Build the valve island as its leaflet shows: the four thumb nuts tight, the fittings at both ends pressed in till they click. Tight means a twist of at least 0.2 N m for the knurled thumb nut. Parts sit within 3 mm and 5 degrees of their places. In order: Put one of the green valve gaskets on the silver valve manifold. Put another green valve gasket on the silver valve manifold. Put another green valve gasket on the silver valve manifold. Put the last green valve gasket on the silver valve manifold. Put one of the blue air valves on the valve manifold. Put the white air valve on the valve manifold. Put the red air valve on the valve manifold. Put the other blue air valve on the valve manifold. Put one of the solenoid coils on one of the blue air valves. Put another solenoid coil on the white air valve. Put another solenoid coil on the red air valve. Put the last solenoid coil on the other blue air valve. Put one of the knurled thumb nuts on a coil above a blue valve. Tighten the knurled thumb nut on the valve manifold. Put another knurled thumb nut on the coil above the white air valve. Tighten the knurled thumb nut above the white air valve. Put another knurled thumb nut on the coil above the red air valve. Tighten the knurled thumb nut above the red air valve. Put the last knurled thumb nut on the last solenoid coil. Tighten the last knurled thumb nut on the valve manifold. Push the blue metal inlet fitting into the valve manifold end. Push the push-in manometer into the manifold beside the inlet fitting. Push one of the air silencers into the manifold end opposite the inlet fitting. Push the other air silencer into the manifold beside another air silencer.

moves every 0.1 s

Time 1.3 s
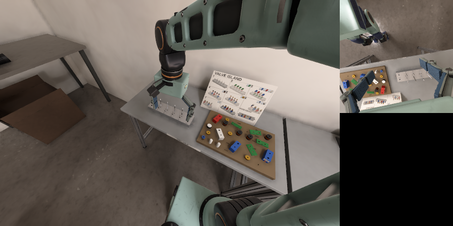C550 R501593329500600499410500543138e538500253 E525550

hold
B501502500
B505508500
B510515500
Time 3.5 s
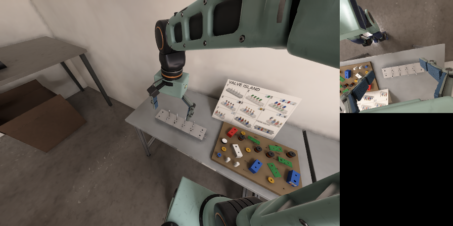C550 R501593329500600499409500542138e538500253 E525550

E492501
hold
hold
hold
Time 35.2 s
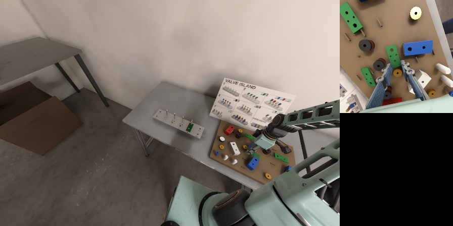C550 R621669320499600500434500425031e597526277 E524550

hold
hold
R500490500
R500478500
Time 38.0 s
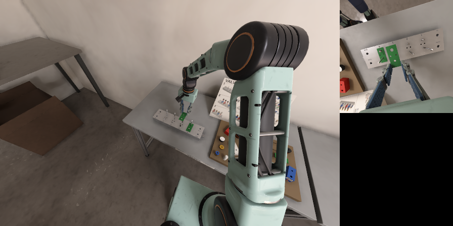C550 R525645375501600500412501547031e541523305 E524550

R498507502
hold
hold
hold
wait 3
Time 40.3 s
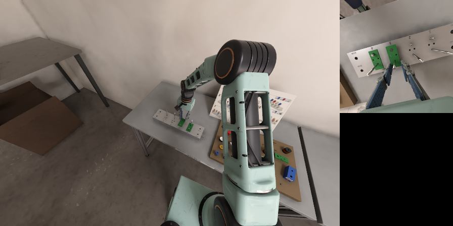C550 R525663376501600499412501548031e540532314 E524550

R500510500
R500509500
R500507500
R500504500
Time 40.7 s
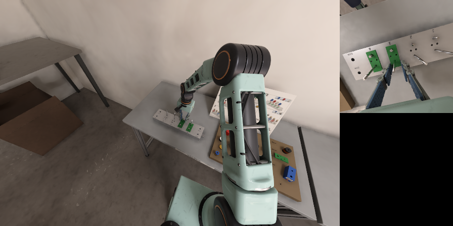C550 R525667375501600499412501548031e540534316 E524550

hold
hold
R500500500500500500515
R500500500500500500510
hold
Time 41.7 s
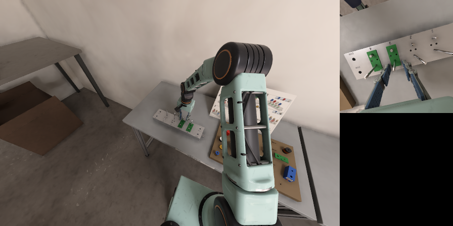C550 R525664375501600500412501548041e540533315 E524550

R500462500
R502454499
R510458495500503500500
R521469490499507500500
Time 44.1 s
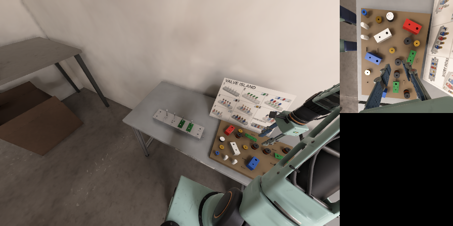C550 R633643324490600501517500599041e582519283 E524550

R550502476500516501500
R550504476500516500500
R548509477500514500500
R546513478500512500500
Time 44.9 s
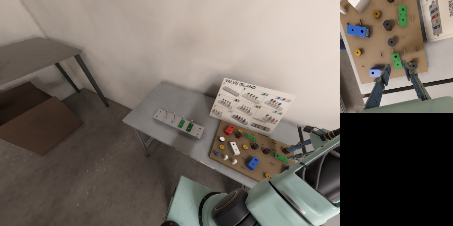C550 R666654308489599504544501590041e604535281 E524550

R505506498
hold
hold
hold
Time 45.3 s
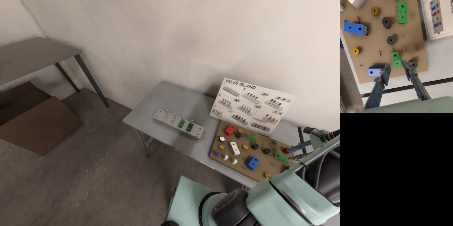C550 R667655308490599504544501590041e605536282 E524550

hold
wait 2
R500509500
R500519500
R500524501
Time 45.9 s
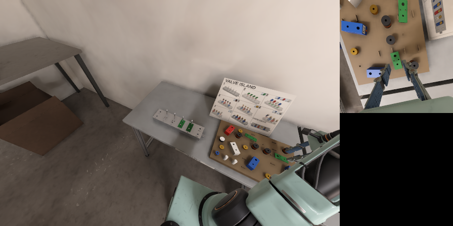C550 R667659308490599504544501590041e606538282 E524550

R500523501
R500520500
R500516500
R500508500
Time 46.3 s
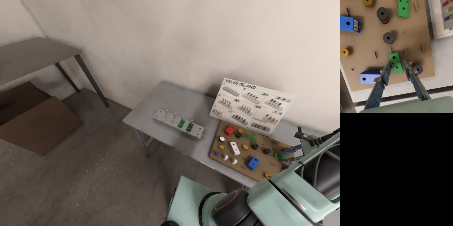C550 R667668308490599504544501590041e609543283 E524550

R500503500
hold
hold
R500500500501500500480
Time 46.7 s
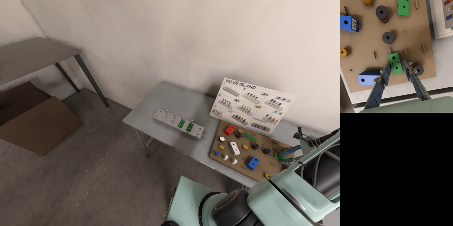C550 R667668308490599504544501590041e609543284 E524550

hold
hold
hold
hold
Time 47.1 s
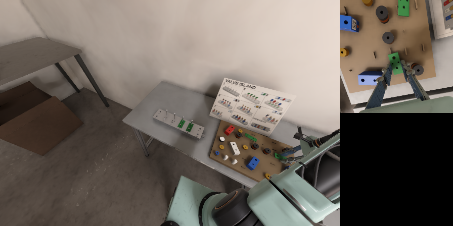C550 R667668308490599505544500590031e609543283 E524550

hold
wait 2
R500490500
R499478500
R496463501500499500500
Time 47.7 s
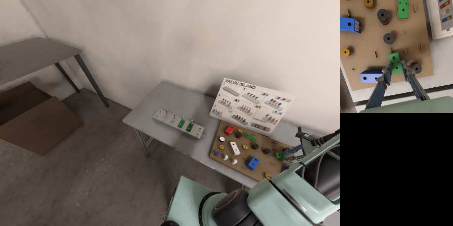C550 R666664308490599505544500590031e607540282 E524550

R491455504499498500500
R479456509499494500500
R467464515499491500500
R458478518499488500500
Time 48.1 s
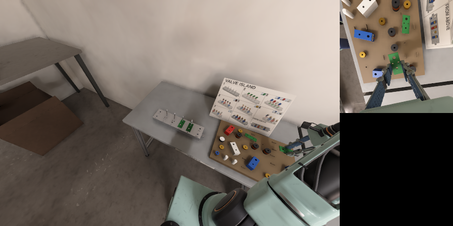C550 R658646312491599504537500593031e597528281 E524550

R453490521499487500500
R451497522500487500500
R450499523500486500500
R450500522500486499500
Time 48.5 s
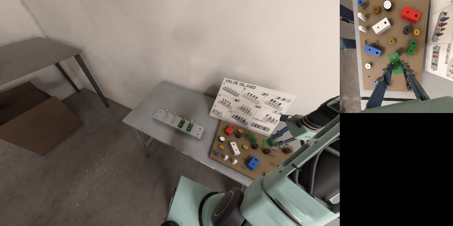C550 R637643321491600501517500598031e584520283 E524550

R451500522500486499500
R451500522500486500500
R449500522500486500500
R449500523500487500500e481493502
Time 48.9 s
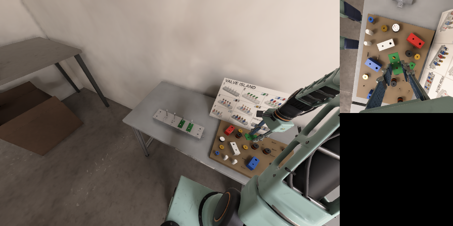C550 R615643330493600500496500600031e574515284 E524550

R450499522500487499500e482494502
R451499522500486500500
R449500523500486500500
R450500522500486500500
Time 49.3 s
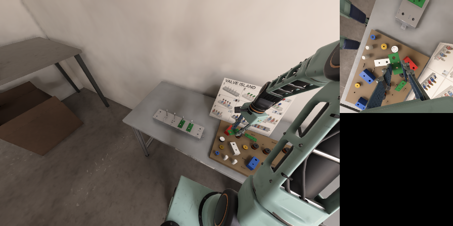C550 R597643339494600498478500598031e566513286 E524550

R450500522501486500500
R451500522501487500500
R449500522501487499500
R449500523501486499500
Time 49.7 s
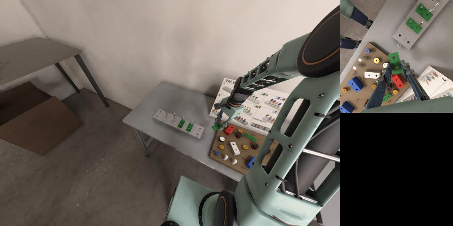C550 R575643348495600498459500591031e557513289 E524550

R451500522501486500500
R451500522500486500500
R450500522501487500500
R449500522501487500500
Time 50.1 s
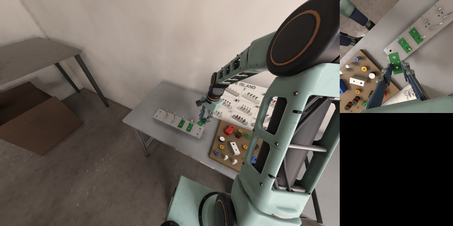C550 R550643359497600498439500579031e550515295 E524550

R450500522501486500500
R451500522501486500500
R450500522501486500500
R450500522501486499500
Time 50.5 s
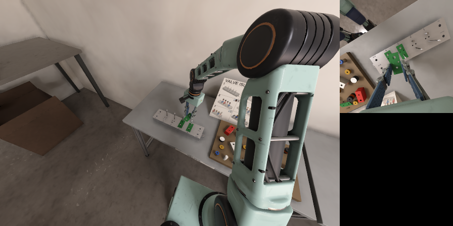C550 R529643368498600498424500565031e542519301 E524550

R451500522502487499500
R456501519502488500500
R464502516501490501500
R479506510501494501500
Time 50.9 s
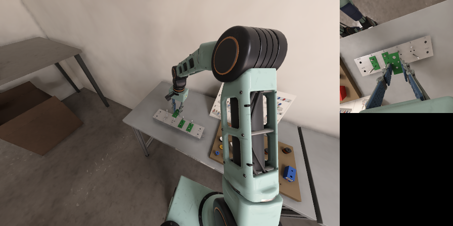C550 R510644377500600499413500550031e534525308 E524550

R490509505
R497507501
R499502500500500500500
R500500500
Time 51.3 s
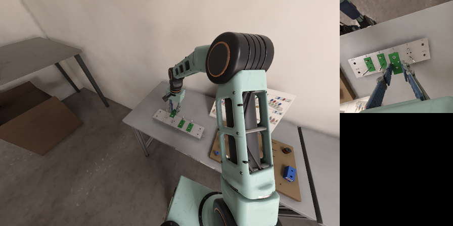C550 R507646378499600499412500548031e533527309 E524550

hold
hold
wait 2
R501502500500499500500
R501505500499499500500
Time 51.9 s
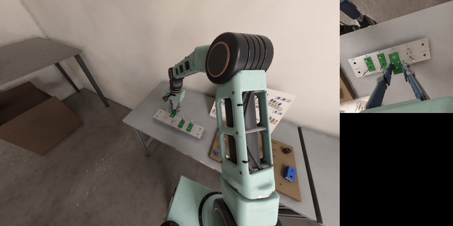C550 R507647378499600499412500548031e533528310 E524550

R501506500
R500505501
R500505500
R500504500
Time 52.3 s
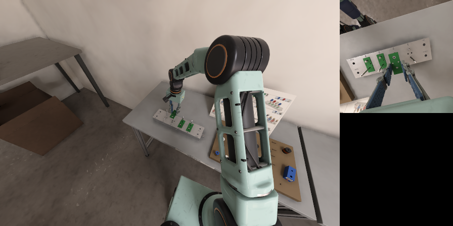C550 R508649378499600498412500548031e533529311 E524550

R500503500
hold
hold
hold
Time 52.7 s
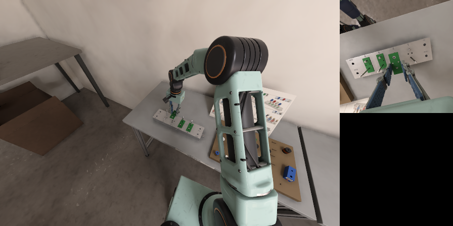C550 R508650378499600499412500547031e533529311 E524550

R500506500
R500514500
R500519500
R500519500
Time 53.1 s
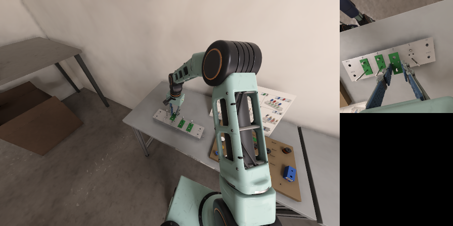C550 R508656378499600498412500547031e532532313 E524550

R500518500
R500517500
R500514500
R500510500
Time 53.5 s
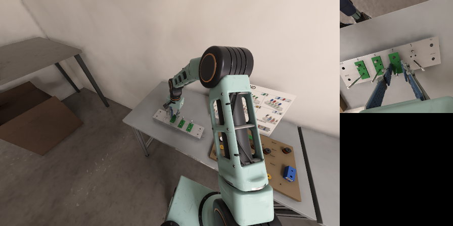C550 R508663378499600498412500547031e532535316 E524550

R500509500
R501510500
R500509500
R500507500
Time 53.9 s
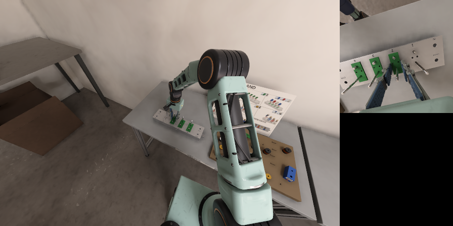C550 R508666378499600498412500547031e531537317 E524550

R500505500
hold
hold
hold
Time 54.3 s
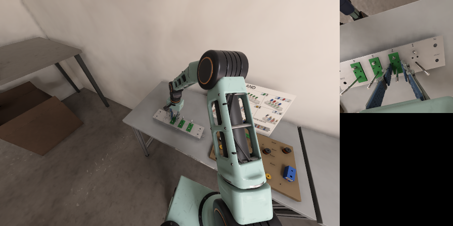C550 R508667378499600498412500547031e531538318 E524550

R500502500500500500514
R500502500500500500510
R500501500
hold
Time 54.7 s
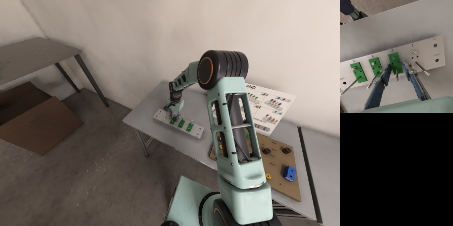C550 R508667378499600498412500548041e531538318 E524550

hold
hold
R500491500e505495497
R500479500
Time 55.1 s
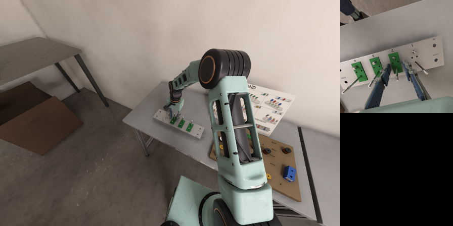C550 R508664378499600498412500548041e532537317 E524550

R501463500
R502454499
R508455497500503500500
R517467495500508500500
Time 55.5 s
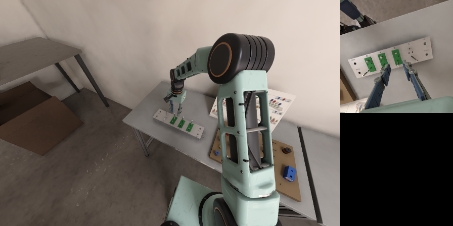C550 R510647377499600499414500550041e535528310 E524550

R529481493499513500500
R539493490499517500500
R542500489500519500500
R542501489500519500500
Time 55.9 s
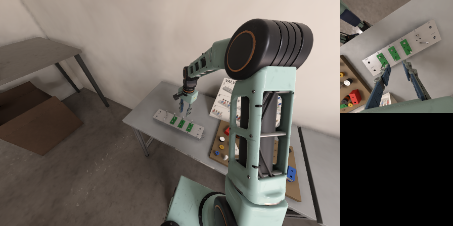C550 R526644373498600499429499571041e540522304 E524550

R541500489500518500500
R542500489500519500500
R542500489500519499500
R543500489499519499500
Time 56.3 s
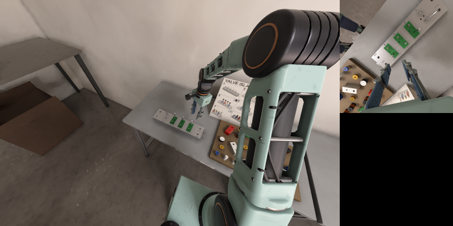C550 R545644368499600500452500588041e545519300 E524550

R542500489499519499500
R542500490500518500500
R542500489500518500500
R542500489500519500500
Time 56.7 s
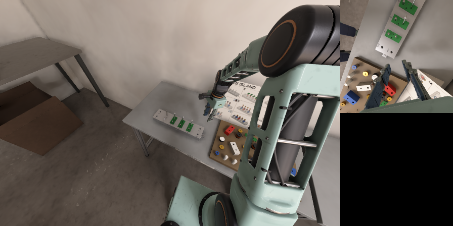C550 R563644364498600500478500598041e551517298 E524550

R542500489500519499500
R542500489500519499500
R543500488500519499500
R542500489500518500500
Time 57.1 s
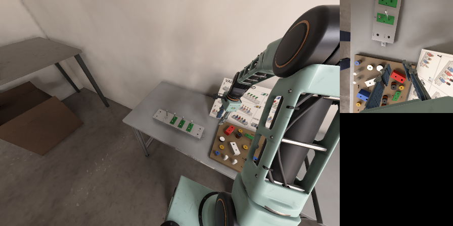C550 R581644359499600500507500600041e556517296 E524550

R541500489499518500500
R541500489499519499500
R542500489500519499500
R543501489500519499500
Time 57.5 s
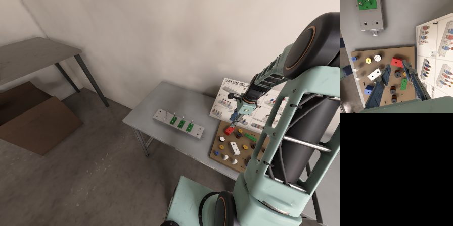C550 R599643354499600500535500594041e561518296 E524550

R543502489500519500500
R543503489500518500500
R547509487500517499500e523511503
R547515487500515499500
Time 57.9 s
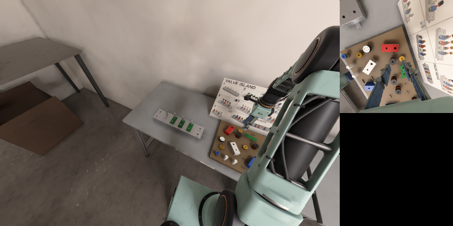C550 R619646349500600500558500581041e570522298 E524550

R540520489500511500500
R530522493500506500500
R520519495
R512513497
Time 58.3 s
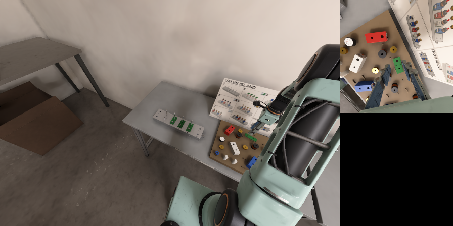C550 R631655346499600499565501576041e579529301 E524550

R505507499
R501502500
hold
hold
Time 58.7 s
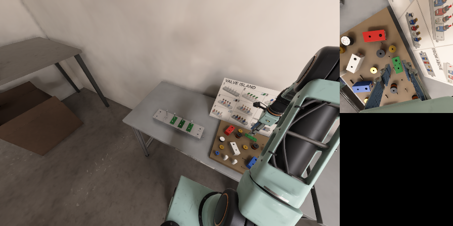C550 R631656346499600500565501576041e580530301 E524550

hold
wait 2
R500509500
R500519500
R500524500
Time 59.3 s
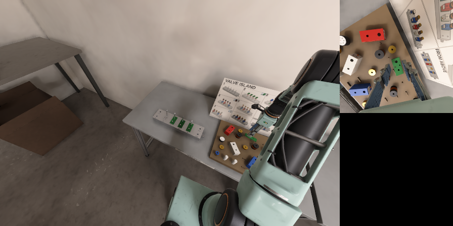C550 R631661345499600500565501576041e581532302 E524550

R500522500
R500519500
R500515500
R500509500
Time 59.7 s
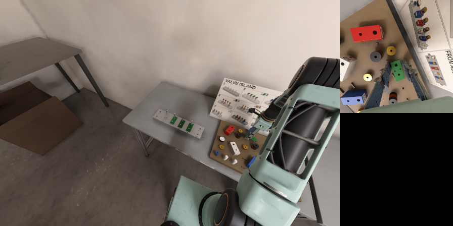C550 R631669345499600499565501576041e583537305 E524550

hold
hold
R500500500500500500480
hold
hold
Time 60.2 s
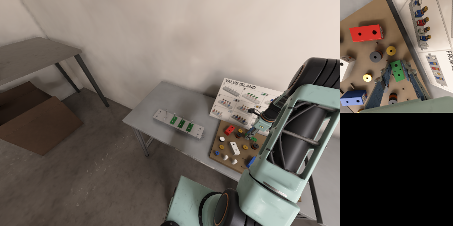C550 R631669345500600500565501576033e584537305 E524550

hold
hold
hold
hold
hold
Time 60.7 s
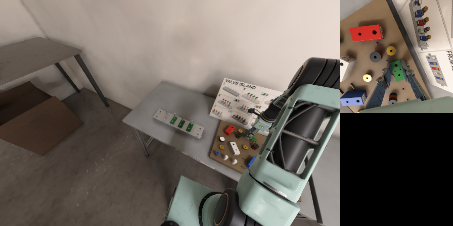C550 R631669345500600500565501576031e584537305 E524550

R502492499
R507486497
R522487490
R536493484
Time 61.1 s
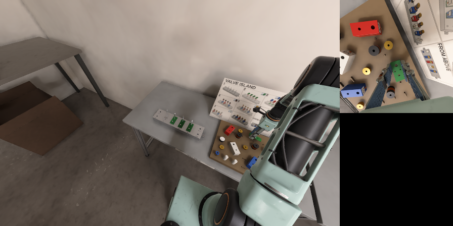C550 R638664343500600500565500576031e585536303 E524550

R539502483
R532508487
R518511492500500499500
R508511497
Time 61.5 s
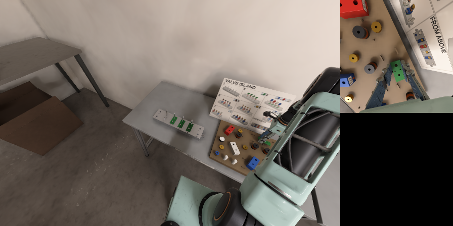C550 R649668338499600500565501576031e593541301 E524550

R502507500
R500503500
hold
hold
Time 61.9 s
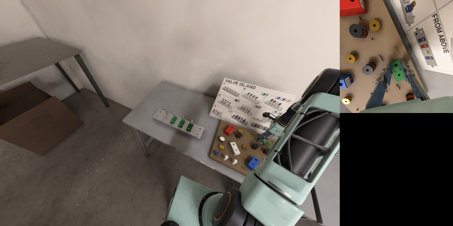C550 R649669338500600500565500576031e593542301 E524550

hold
R500500500500500500514
R500500500500500500511
hold
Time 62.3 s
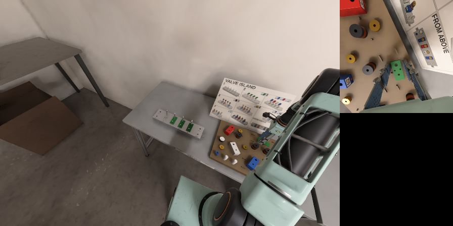C550 R649669338500600500565500576044e593542301 E524550

hold
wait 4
R500500500500500500480
hold
hold
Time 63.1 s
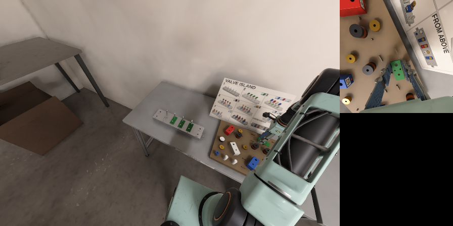C550 R649669338500600500565500576032e593542301 E524550

hold
hold
hold
hold
hold
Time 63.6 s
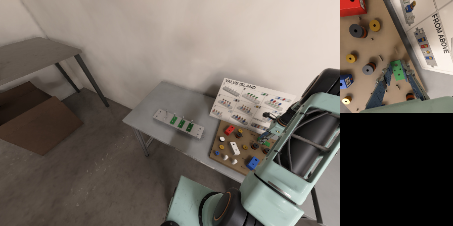C550 R649669338500600500565500576031e593542301 E524550

R500490500
R500478500
R496462501500499500500
R491454502500497500500
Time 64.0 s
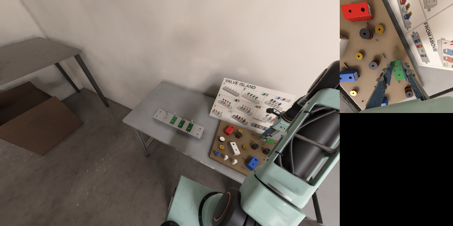C550 R648657338500600500564500577031e590536299 E524550

R478456505499493500500
R465465509499489501500
R455478513499486501500
R450489514499484500500
